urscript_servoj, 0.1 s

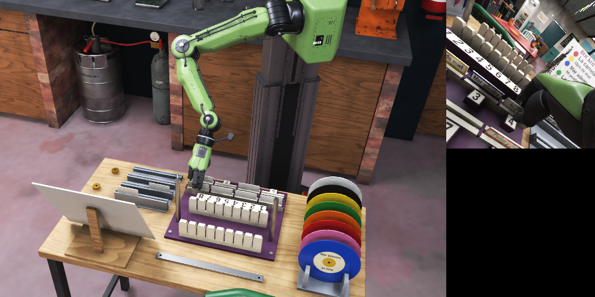R joints -40 67 104 -41 83, 344 -515 836, 6 -16 -98, 86 -49 13, 12, tips 15 34 124, 23 60 125, 7 61 125, -10 40 62. Torso joints 764. Base. Camera 1568 -836 1956, -76 25 -60, 28 96 4
servoj([-0.6907, 1.1626, 1.8139, -0.7221, 1.4453])
rq_move(223)
set_thumb([0.015, 0.034, 0.124])
set_index([0.023, 0.060, 0.125])
set_middle([0.007, 0.061, 0.125])
set_ring([-0.010, 0.040, 0.062])
set_torso([0.764])
set_base([0.000, 0.000, 0.0000])

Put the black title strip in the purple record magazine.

set_thumb([0.015, 0.033, 0.124])
set_middle([0.006, 0.061, 0.125])
set_ring([-0.010, 0.040, 0.066])
set_base([0.000, 0.000, -0.0001])
